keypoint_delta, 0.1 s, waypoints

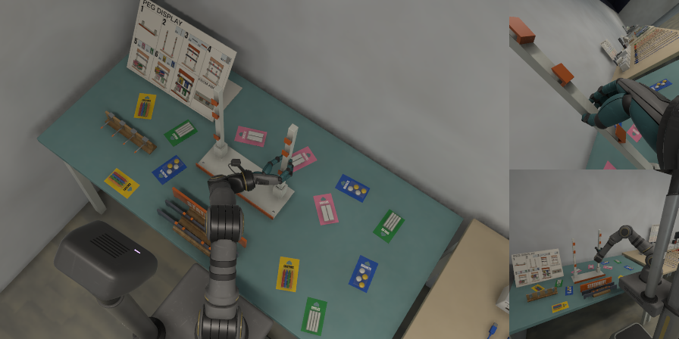R 147 1413 707, 60 1 80, 80 0 -60, 15, tips 13 26 105, 20 53 105, 5 53 105. Base. Camera 2453, 3 90 43, 100 -4 0

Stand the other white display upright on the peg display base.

R500507500511501492489501508t502519493i499491497m500491497 B499499500
